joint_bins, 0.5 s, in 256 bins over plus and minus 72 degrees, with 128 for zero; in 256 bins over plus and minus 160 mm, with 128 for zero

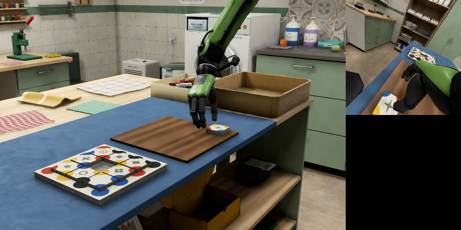R joints -62 83 74 42 65, 227 -514 57, -7 18 -98, 87 48 2, 66, tips 15 6 124, 24 87 125, 7 88 126, -10 40 66. Torso joints 866. Base. Camera 833 415 411, -44 -85 -29, -89 47 0

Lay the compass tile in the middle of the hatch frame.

128 128 128 129 128 176 128 128 128 128 128 128 128 128 128 128 128 128 128 107 128 124
